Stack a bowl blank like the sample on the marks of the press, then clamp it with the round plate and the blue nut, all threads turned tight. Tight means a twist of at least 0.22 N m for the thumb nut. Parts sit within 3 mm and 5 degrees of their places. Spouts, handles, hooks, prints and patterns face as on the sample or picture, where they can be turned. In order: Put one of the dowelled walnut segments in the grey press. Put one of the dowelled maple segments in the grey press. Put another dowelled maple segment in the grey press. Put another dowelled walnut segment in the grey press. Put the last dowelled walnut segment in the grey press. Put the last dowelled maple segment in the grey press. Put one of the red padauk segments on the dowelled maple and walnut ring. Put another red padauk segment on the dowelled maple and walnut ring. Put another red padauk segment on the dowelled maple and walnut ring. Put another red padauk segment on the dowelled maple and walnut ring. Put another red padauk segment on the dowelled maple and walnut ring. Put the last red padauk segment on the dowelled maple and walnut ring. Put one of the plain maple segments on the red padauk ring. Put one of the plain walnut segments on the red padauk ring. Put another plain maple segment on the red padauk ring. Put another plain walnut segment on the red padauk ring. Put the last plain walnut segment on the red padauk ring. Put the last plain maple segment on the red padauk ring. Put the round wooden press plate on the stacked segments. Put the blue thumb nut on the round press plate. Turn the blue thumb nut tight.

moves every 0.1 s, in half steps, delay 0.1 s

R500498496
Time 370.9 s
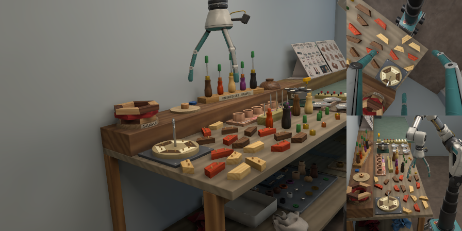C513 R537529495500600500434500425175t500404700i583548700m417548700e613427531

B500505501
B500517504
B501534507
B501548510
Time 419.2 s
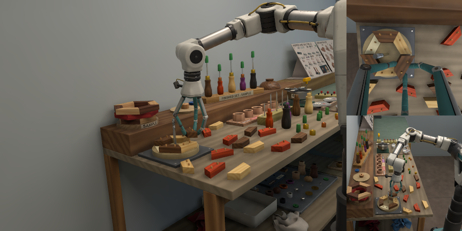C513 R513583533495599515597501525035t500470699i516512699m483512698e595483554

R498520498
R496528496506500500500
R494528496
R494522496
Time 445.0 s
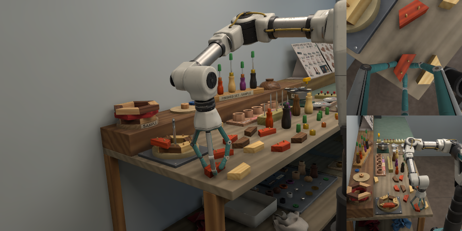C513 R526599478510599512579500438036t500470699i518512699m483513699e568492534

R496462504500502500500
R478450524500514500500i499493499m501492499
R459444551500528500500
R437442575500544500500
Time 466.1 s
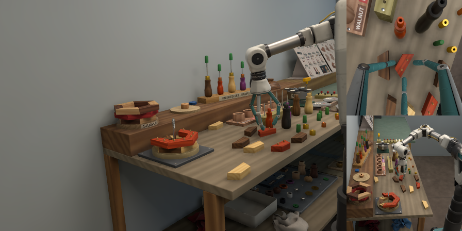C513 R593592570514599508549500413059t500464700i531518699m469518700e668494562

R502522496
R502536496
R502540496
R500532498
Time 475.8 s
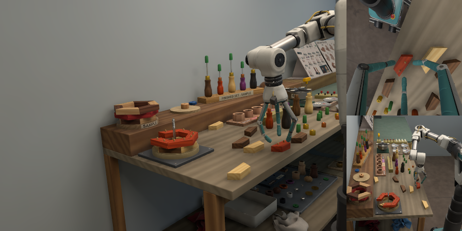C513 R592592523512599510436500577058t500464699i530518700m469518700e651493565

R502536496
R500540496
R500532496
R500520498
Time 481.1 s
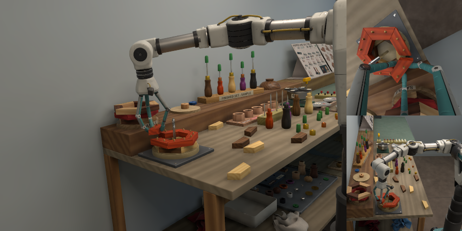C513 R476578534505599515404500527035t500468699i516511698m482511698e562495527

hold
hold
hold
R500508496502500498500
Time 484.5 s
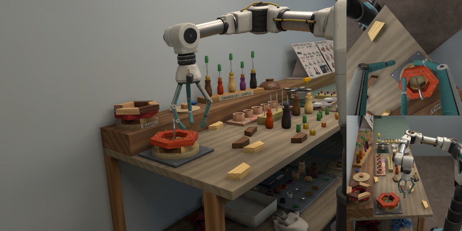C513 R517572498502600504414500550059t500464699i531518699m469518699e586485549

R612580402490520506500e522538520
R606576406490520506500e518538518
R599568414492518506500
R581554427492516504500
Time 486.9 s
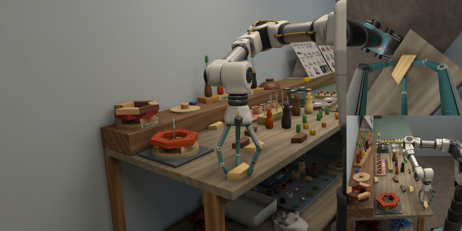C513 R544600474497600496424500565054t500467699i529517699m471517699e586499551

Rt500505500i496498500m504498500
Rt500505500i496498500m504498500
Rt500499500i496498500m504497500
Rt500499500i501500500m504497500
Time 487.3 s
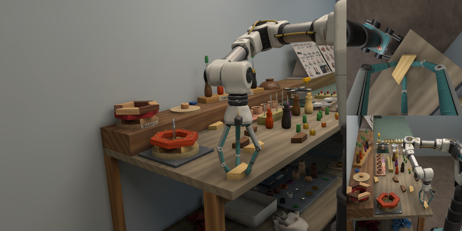C513 R544600474497600496424500565046t500471700i525515700m475515700e586499551

Rm504497500
Rt500504499i497498499m501499499
Rt500508498i490494498m506496498
Rt500510497i489493497m507494497
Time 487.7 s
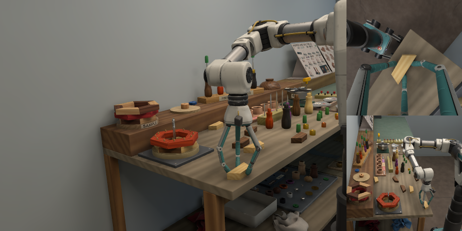C513 R544600474497600496424500565043t500470700i524514699m478514699e586499551

Rt500509498i493494498m507493498
Ri498494499
Rm504493499
R500496498i499493499m503493499
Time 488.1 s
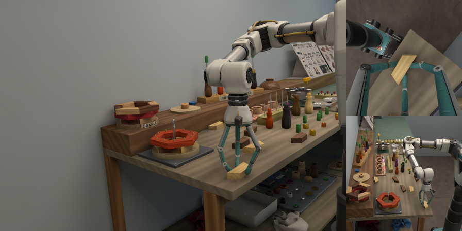C513 R544600474497600496424500565037t500471699i519513698m482513698e586499551

R500492498
R500480500m502492498
R498462502
R482446518i499493499m501492499
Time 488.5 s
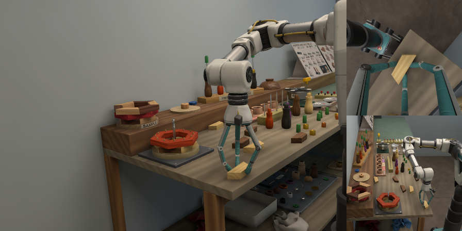C513 R544598474497600496424500565037t500470699i519513699m482513698e587498551

R457434545500502500500e528460514
R431428573
R414424596500504500500
R408424606500504500500
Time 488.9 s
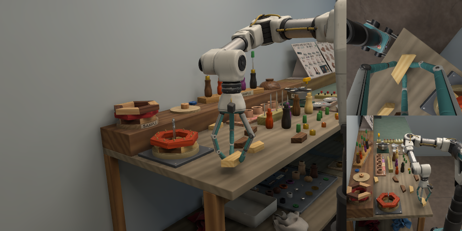C513 R535586484497600496425500566037t500470699i519512699m481512699e592492553

R404422608
R404420608500504500500
R402420608
R402420608502504502500i500493499m501493499
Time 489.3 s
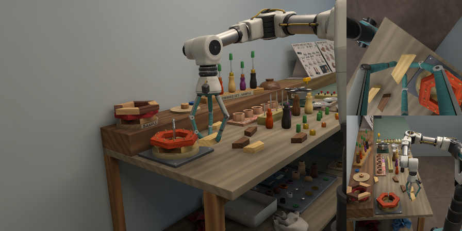C513 R522576500497600495426501567037t500470699i519512699m481512699e594488554

R404420608502504502500e484472486
R402426610502504502500
R400434612502504500500
R398460614502504500500
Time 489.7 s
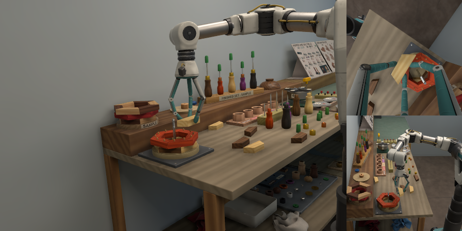C513 R506563518497600496427501569037t500470699i519512699m481512699e590484551

R396492614502504502500
R404530608502506502500
R414562598
R435578575
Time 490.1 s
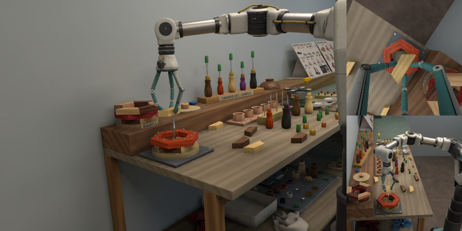C513 R489563537497600495429501570037t500470699i519512699m481512699e579489544

R459580547
R480562522
R492536508
hold
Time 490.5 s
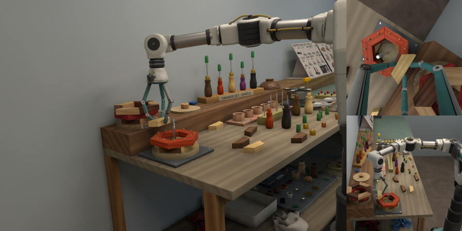C513 R482575545497600496430501571037t500470699i519512699m481512699e574496540

hold
hold
R502498496
R502500496
R502506496500502500500
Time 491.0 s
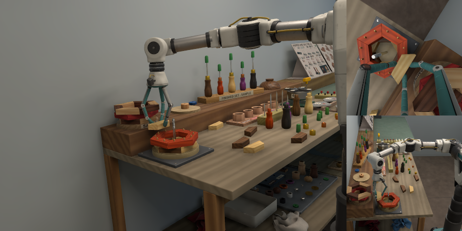C513 R482576545496600496430500571037t500470699i519512699m481512699e574496540

R502516498498504498500
R500520498
R500520498
R500520496500500500500
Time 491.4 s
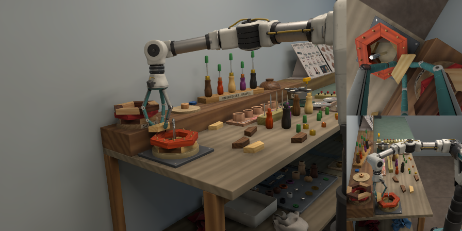C513 R482579546497600495431501572037t500470699i519512699m481512699e573498540

R502520496
R502516496
hold
hold
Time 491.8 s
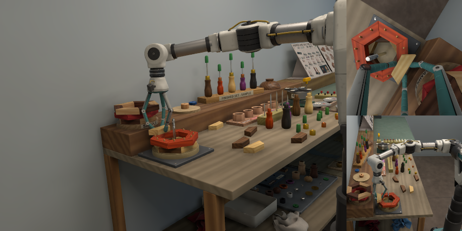C513 R482581546497600495431501572037t500470699i519512698m481512699e573500540

hold
Rt500505499i500497500m501496499
R500502496t500499500i500499500m500499500
R500500496i501500500m499500500
R500494496t500499500i502501500m498501500
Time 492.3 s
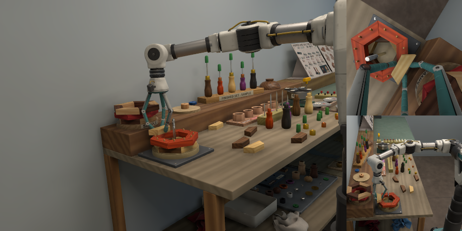C513 R482582546497600496431501572039t500468699i519512699m482512698e573500539

R502472496t500498500i503501500m497501500
R508450496t500497500i503501500m497501500
R534434495500498500500t500494500i509504500m491504500
R570436495500496500500t500497500i508504501m491504501
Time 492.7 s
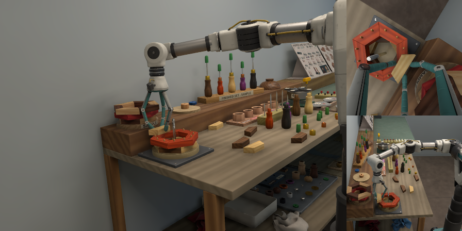C513 R483576545497600496431501572049t500464699i525515699m476515699e574497541

R614458496500494500500t500500501i506503501e607460580
R646482495500494500500t500502500e638470590
R666502493500492500500t500501500m499500500
R674514491500492500500i501500500m499500500
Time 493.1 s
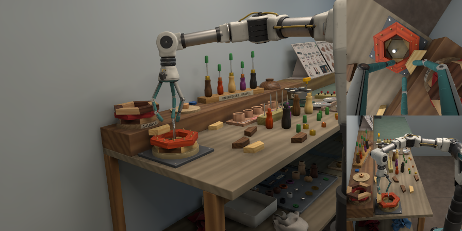C513 R503572545496600496428500570058t500464700i530518700m470518700e595491555

R674518491500490500500
R674524491500492498500
R668542489498492498500e651514537
R658562489498492498500
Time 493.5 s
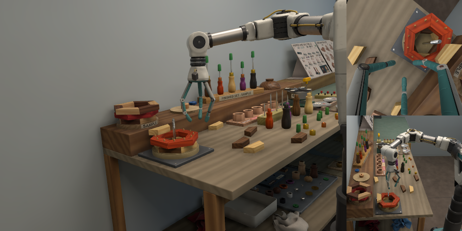C513 R528575545496600497425499567058t500464700i531518700m469518700e621491564

R646574491498492498500
R634574492500492498500
R612564492
R586548492500496498500
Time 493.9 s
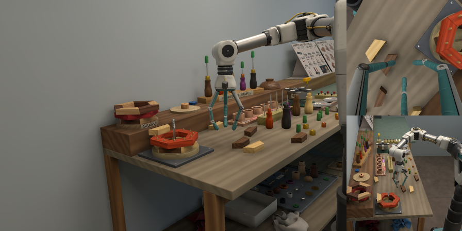C513 R554588544496600496422499563058t500464700i531518700m469518700e641496566

R552530495
hold
hold
hold
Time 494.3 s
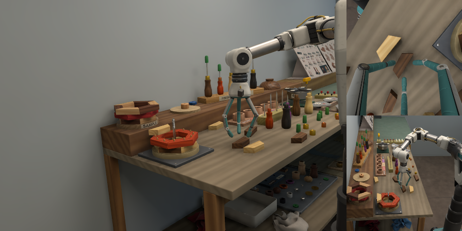C513 R560592543497600496422500562058t500464700i531518700m469518700e646498566

hold
R502514496
R502530496
R502542496
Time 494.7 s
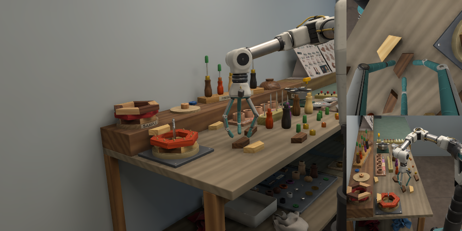C513 R560594543497600496422500562058t500464700i531518700m469518700e646498566

R500540498
R500526498
hold
hold
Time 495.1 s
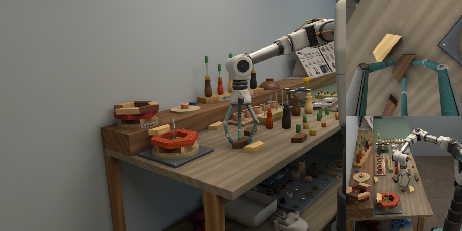C513 R561599543497600496422500562058t500464700i531518700m469518700e645501566

hold
hold
Rt500505500i495498500m504497500
hold
Rt500505500i495497500m504498500
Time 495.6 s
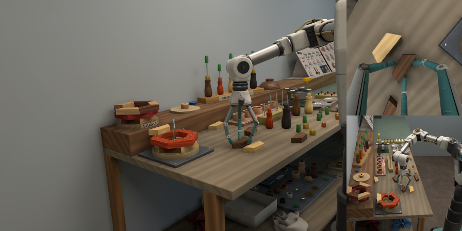C513 R561600543497600496422500562051t500468700i527516700m472516700e645501566

Rt500505500i496497500m505498500
Rt500505500i496497500
Rt500500499i500499500m504497500
Rt500499500m504496500
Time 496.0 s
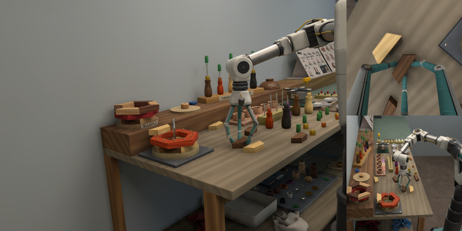C513 R561599543497600496422500562045t500470700i524515700m476515700e645501566

Rm504496500
Rm501499500
Rt500506498i494497498m504497498
Rt500510497i489494497m509494497
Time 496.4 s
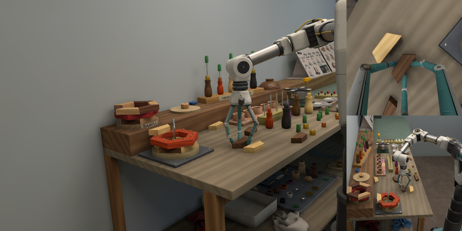C513 R561599543497600496422500562043t500469700i524514699m479513700e645501566

Rm508494497
Ri495494499m506493498
Ri499494500m503492499
Ri500493500
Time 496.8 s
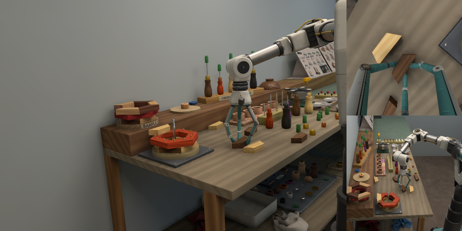C513 R561600543497600496422500562036t500470699i518513698m483513699e645501566

R500494496
R498482498m501492499
R496464498e506484500
R478446500500512500500e490476500
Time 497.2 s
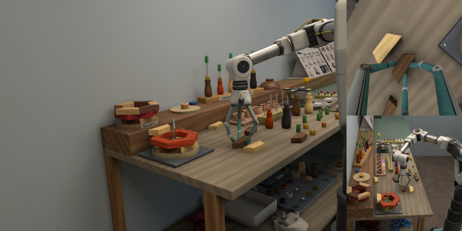C513 R560598543497600496422500562036t500469699i518512699m483512699e645500566

R446434503500532500500i495496498m505495498
R410424508500552500500
R386420510500566500500
R374418510500574500500
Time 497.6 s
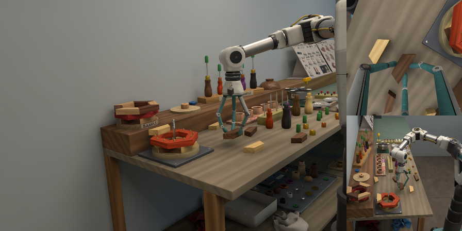C513 R546585545496600497442500582035t500470699i517513698m484512699e636495566

R370418510500576500500i498494499m504494498
R364426510500580500500e386468480
R360444512500582500500e377476472
R360464512502582500500e375480464
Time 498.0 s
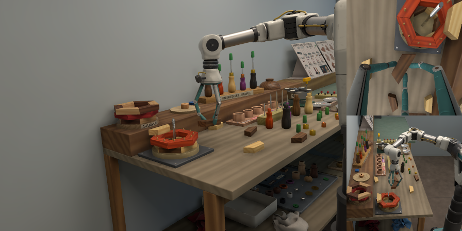C513 R524574548496600498484501599035t500470699i517512698m485512698e617490563

R366476512502578502500m502493499
R382486510502568502500
R406494508502556502500
R438500503502538502500
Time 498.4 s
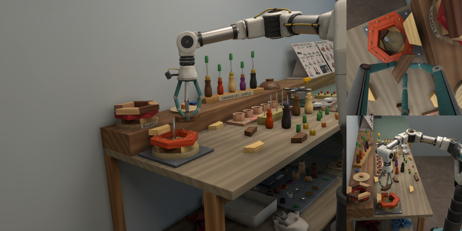C513 R505572550496600500521501598035t500469699i517512698m484512699e598489556

R468500501
hold
R498498498
hold
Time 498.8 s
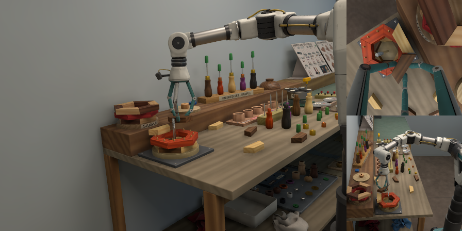C513 R502573550495600501527500596035t500469699i517512698m484512699e595489555

hold
R500510498502500502500
R502520496504500504500i499494499m502493498
R500528496
R498528496
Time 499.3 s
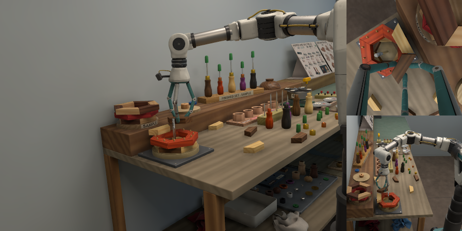C513 R502575550494600502527499596035t500469699i517512698m484512698e595490555

R496522494
R498518496
R500520496
R500524498
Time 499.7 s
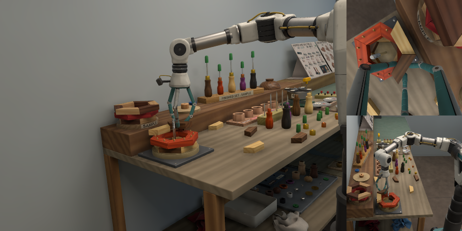C513 R502579550493600503527499596035t500469699i517512698m484512698e595492555

R500520496
hold
hold
Ri500494499m501493499
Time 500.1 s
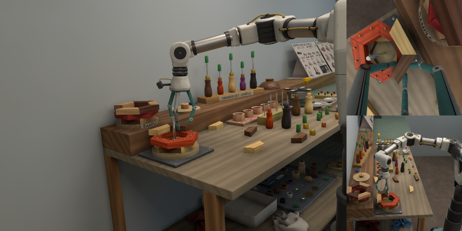C513 R502582550493600503527499596034t500470699i517512698m484512698e594493555

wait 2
Rt500505499i500497500m500496500
R500500496t500499500i500500501m501500500
Ri501500500m499500500
R500494496t500498500i502500500m498500500
R502474496t500498500i502500500m497500500
